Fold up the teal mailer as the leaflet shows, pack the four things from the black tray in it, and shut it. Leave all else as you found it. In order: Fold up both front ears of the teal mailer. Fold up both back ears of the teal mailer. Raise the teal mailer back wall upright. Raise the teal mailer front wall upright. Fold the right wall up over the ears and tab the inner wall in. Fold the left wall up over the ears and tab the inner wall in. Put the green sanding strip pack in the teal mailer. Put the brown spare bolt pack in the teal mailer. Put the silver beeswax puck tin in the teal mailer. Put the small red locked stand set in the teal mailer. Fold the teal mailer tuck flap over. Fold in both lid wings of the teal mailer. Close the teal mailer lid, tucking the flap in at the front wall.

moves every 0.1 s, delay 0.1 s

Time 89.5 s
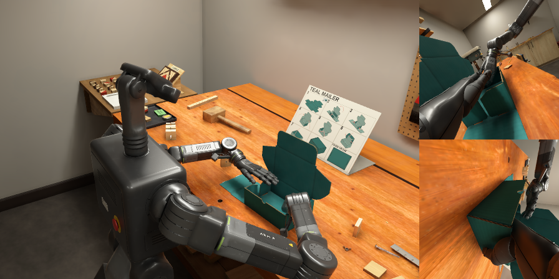C527 R582723534566567534442518579006t515536624i521559625m504557624r487554622l472557609e558673424 L542716569524583450439553559032t559398576i527356597m504346602r482355597l459379587e443690592

R501502497t501506498 L488468513512501501500
R502502491501501499500 L487479520517501501500t494497499
R503502483501502499500 L486485525520502502500t496498500
R503502476501502498500 L486487527521502502500
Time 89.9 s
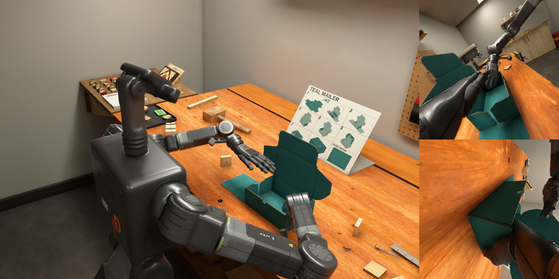C527 R583723533566567533442518579006t515536624i521559625m504556625r487554622l472557609e558673423 L538706574522590462439543566030t556396574i527356597m504346602r482355597l460377585e440684596

R503502473501502498500 L486487527521502502500t501500500
R503502474 L486488526521502502500t499500500
R503503479501501499500 L486489526521502502500
R502503487 L486489526522502502500
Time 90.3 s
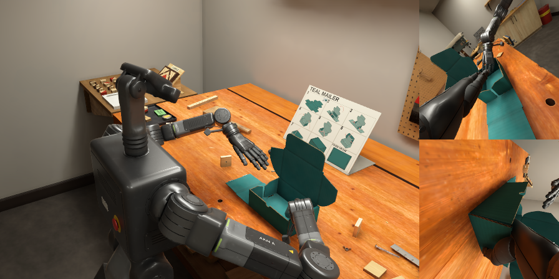C527 R584723524567567532444518581006t515536624i521559625m504556625r488554622l472557609e557672415 L532702585517598488439521577029t555396574i527356597m504346602r482355597l460377585e437675601

L486490526522502501500
L486489526521502501500t501500500e490481508
L486490524519501501500t503501500
L489492518515501502500
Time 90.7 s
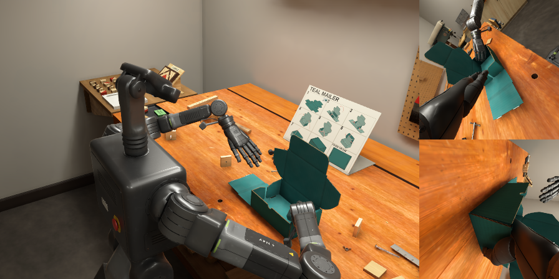C527 R585723521567567531445517582006t515536624i521559625m504556625r488553621l472557609e557671412 L526698596515598515441496581029t553395574i527356597m504346602r482355597l460377585e434669604

L493495512511501501500
hold
L499498501502500500500
hold
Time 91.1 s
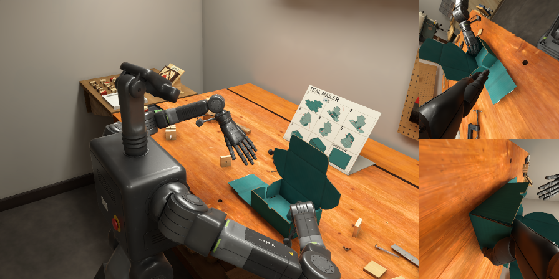C527 R585723521567567531445517582006t515536624i521559625m504556625r488553621l472557609e557671412 L523696603513594530442482580030t555396574i527356597m504346602r482355597l460377585e432665606

Rt499505498m500498498r500501500
hold
hold
hold
L499498498
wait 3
R500500500501501498500t500503499i500498499
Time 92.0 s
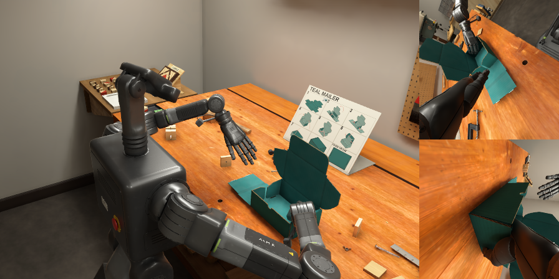C527 R585723521567567531445517582007t515536624i521559625m504556624r488554621l472557609e557671412 L523696602513594530442482580030t555396574i527356597m504346602r482355597l460377585e432665606

R501498502500504499500t500501500i500499500m500499500
R502497503498504505500t500499500i500501500m500501500r500501500l500501500
R502498503495504511500t500499500i500502500m500502500r500502500l500502500
R502498501493503516500t500498500i500503500m500502500r500503500l500503500 L499499499
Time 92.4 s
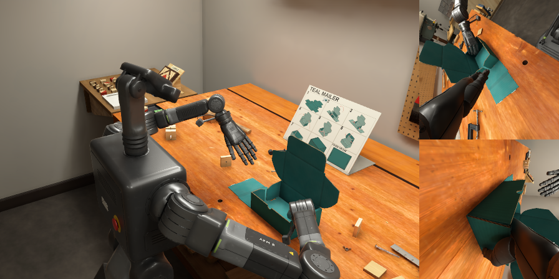C527 R585723522566570527448517584009t515535624i521560625m504557624r487555622l472557609e557672414 L523696602513594530442482580030t555396574i527356597m504346602r482355597l460377585e432665606

R500500501492503517500t500497500i500503500m500503500r500503500l500503500
R501499501493503516500t500494500i500505500m500507500r500507500l500508500
R500501501494502514500t500493500m500508500r500509500l500508500
R500502501496502510500t500496501i500503501m500506501r500508500l500508500
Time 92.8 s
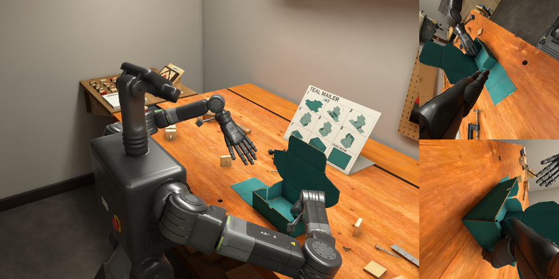C527 R585724522550585516448515584018t515530624i521564625m504563624r487561621l472563609e559668420 L523696602513594530442482580030t555396574i527356597m504346602r482355597l460377585e431665606

R500505500497501506500t500498500m500502501
R500505499
R500506498i500503501
hold
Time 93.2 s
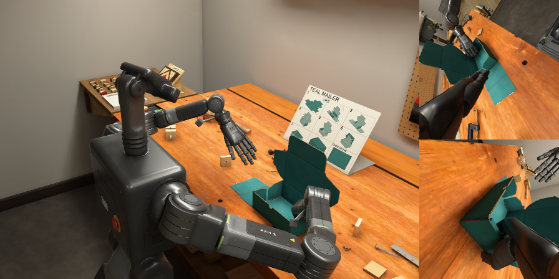C527 R585725523544589513448514584023t515527624i521564625m504566625r487567622l472569609e560668424 L522695602513594530442482580030t555396574i527356597m504346602r482355597l460377585e431665606

Ri500504501
Ri500505501
Ri500506501
Ri501507501
Ri501507502 Lt503502501i500502502
Ri501508502 Lt518519511i498510510m500507506r500502502
Lt522547530i496521519m500521517r502510510l502503504
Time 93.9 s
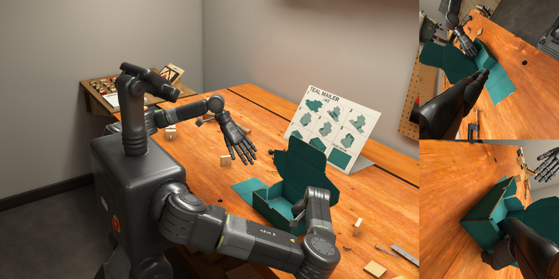C527 R585725523544589513448514584023t515527624i521564624m504566625r487567622l472569609e560668424 L522696602513594530442482580030t556396574i527357597m504346602r482355597l460377585e432665606

Ri501509502 Lt501575543i495529522m499531518r504524519l505506507
Ri501509502 Lt458590540i496528517m499531515r504531520l509512512
Ri501509503 Lt442574522m500527508r503520512l509513512
Ri501510503 Lt458543505m500517504r502516506l506509508
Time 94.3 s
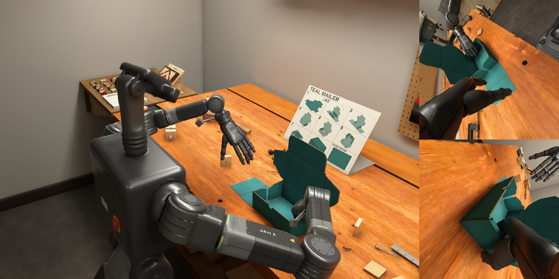C527 R585725523544589513448514584023t515527624i521564624m504566625r487567622l472569609e560668424 L522696602513594530442482580071t564468619i522386620m504377621r486377615l465383592e432665606

Lt477519497
Lt491507498l502504503
Ri502511502 Lt494503499
Ll501503502
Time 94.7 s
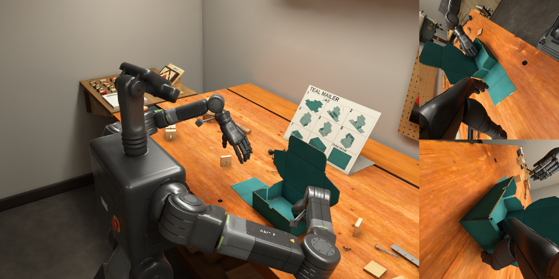C527 R585724523544589513448514584023t515527624i521564625m504566625r487567622l472569609e560668424 L522695602513594530442482580096t518511623i521394624m504394625r488393621l471393600e432665606

Ri502512502
hold
R501506495 L506504498501501500500l500499500
R502506490i501513502 L513510497501503499500
R503506484 L516512496501503498500
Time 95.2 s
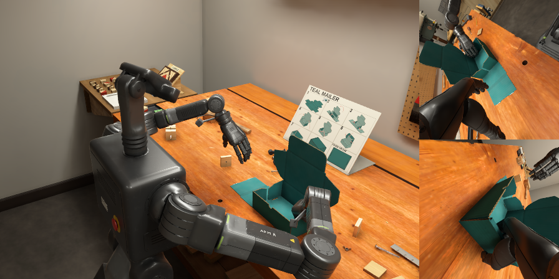C527 R585724522544589513448514584024t515527624i521567625m504566625r487567622l472569609e560668423 L524696602513594531443482580096t515512623i521394624m504394625r488393621l471395602e433666605

R504507478499500500500 L513510496501503498500
R504508477i502505501 L509506497
R504508477i502500501e498497486 L506504497
R503508483i502498501 L504502498500501500500
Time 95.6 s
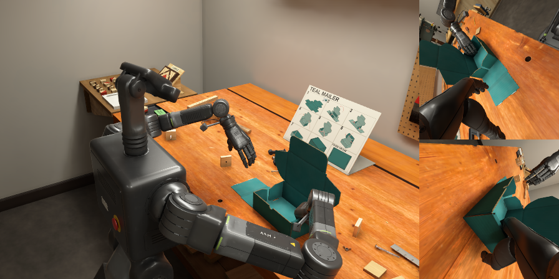C527 R587724517544589514448512584030t515527624i520575627m504568626r487567622l472569609e559667417 L528700602516594531445482582096t515512623i521394624m504394625r488393621l472397603e436668604

Ri502496500 L502500498
Ri502495499m500497499
Ri502495499
Ri502496499
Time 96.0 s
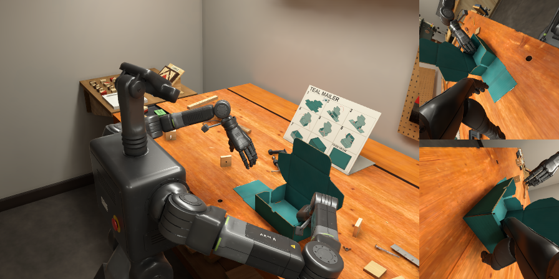C527 R588724514544589514448512584027t515527624i521571627m504567625r487567622l472569609e559666416 L529701601516594531446482582096t515512623i521394624m504394625r488393621l472397603e437668604

Ri502497500m500500501
hold
Rm500501500
Ri500502501
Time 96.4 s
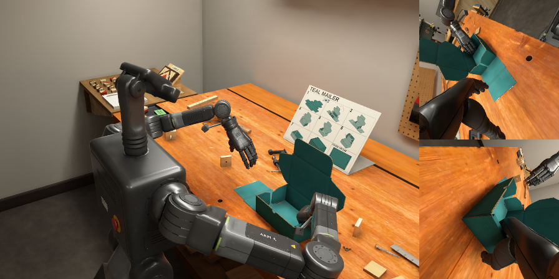C527 R588724514544589513448513584023t515527624i522564625m504566626r487567622l472569609e559666416 L529701601516594531446482582096t515512623i521394624m504394625r488393621l472397603e437668604

Ri500503501
Ri500504501
Ri500505501 L499502502
R500505499i500506501 L497514511500501500500
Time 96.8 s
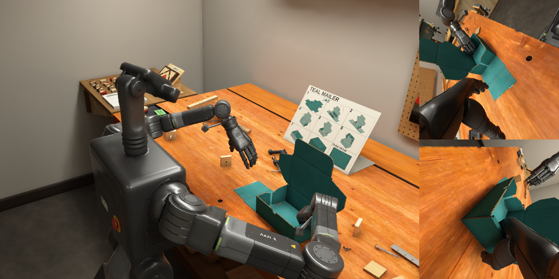C527 R588725514544589513448513584022t515527624i521563625m504566625r487567622l472569609e559666416 L529701601516594531446482582096t515512623i521394624m504394625r488393621l472397603e437668604

R500505500i501507501 L494526520
R500505501i501507502 L494532522500501500500
Ri501508502 L496532518
Ri500509503 L499529509500501499500
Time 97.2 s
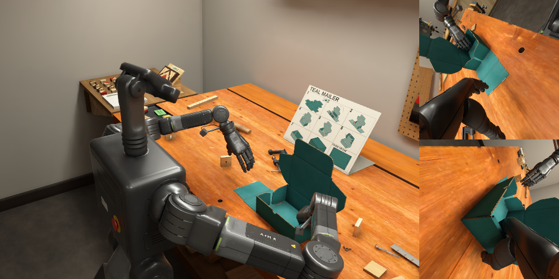C527 R588725514544589513448514584022t515527624i521562624m504566625r487567622l472569609e559667416 L527712609517594531447482583096t515512623i521394624m504394625r488393621l472397603e435671603

Ri500511503 L501526501
Ri500512503 L501522497
Ri501512502 L501519496
Ri501512502 L501514497
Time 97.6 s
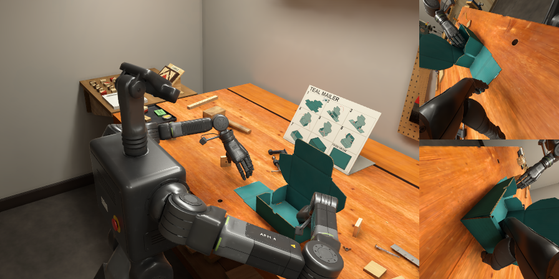C527 R588725514544589513448513584023t515527624i521564625m504566625r487567622l472569609e559666416 L527721609517594531447483583096t515512623i521394624m504394625r488393621l472397603e434675602

Ri501512502 L501511498
L501507499
L501504499
Ri501512502 L500502499
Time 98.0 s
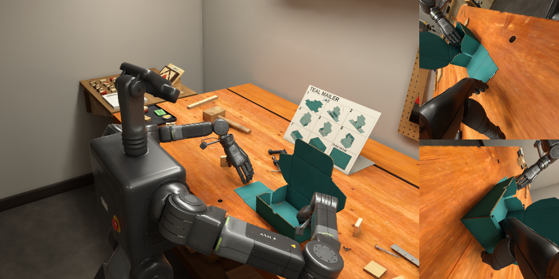C527 R588725514544589513448513584023t515527624i521565625m504566625r487567622l472569609e559666416 L528724608518594530447483583096t515512623i521394624m504394625r488393621l472397603e434676601

Ri502513502
Li501500500
L500502500501500501500
Ri502513503
Li501501500
Ri501513503 L502502495
L504502488i501502501
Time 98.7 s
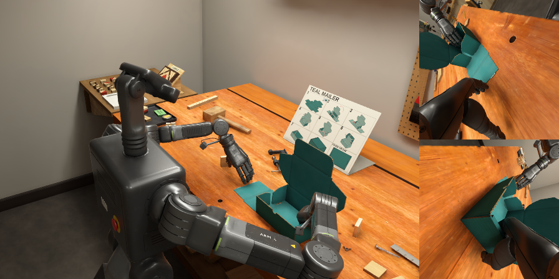C527 R588724514544589513448513584024t515527624i521565626m504566625r487567622l472569609e559666416 L528724608518594530447483583096t515512623i520394624m504394625r488393621l472397603e435676601

Ri501514502 L505502487i501503501
L503502491i502503501
L500501497
L500500499500500500500i502501501m500498500e499497502
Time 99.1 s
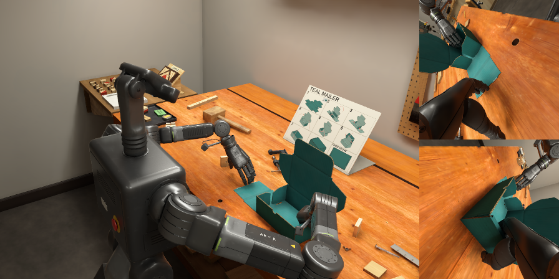C527 R588724514544589513448513584024t515527624i521565626m504566625r487567622l472569609e559666416 L529724605518594530447483583096t515512623i520400625m504395625r488393621l472397603e435677601

Ri502515501 L499497500498500500500i502502501
L499492500497500499500m500497500
L500487500496500498500i500497499m500499500
Ri501515502 L501485498495500497500i499493498
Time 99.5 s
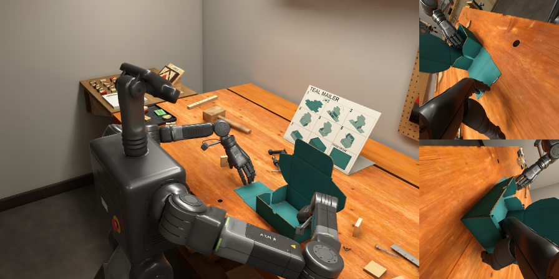C527 R588724514544589513448513584024t515527624i521566625m504566625r487567622l472569609e559667416 L529723605518594528447485583096t515512623i522402626m504393625r488393621l472397603e435676601

L502485496494500496500i499493498m500501500
L502484495493500496500
L503485493493500496500
L505486491493500496500
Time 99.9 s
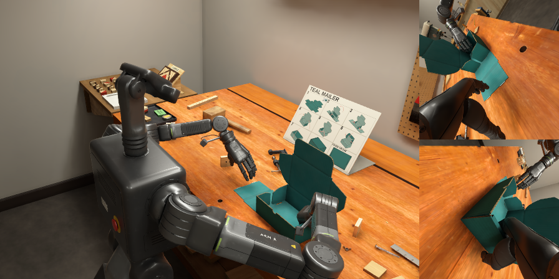C527 R588724514544589513448513584024t515527624i521566625m504566625r487567622l472569609e559666416 L530718603523595521446494584096t515512623i521395624m504394625r488393621l472397603e434675602

L506488489493500496500
L507490488493500496500
Ri502515503 L505493490495500497500
hold
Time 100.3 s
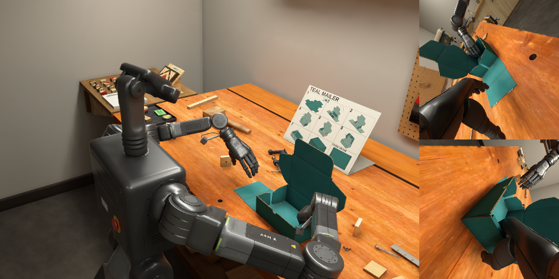C527 R588724514544589513448513584024t515527624i521566625m504566625r487567622l472569609e559666416 L532713599528595513446505584096t515512623i521395624m504394625r488393621l472397603e434676601

R499506500
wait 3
Ri501516502
L500500501
L500500502
hold
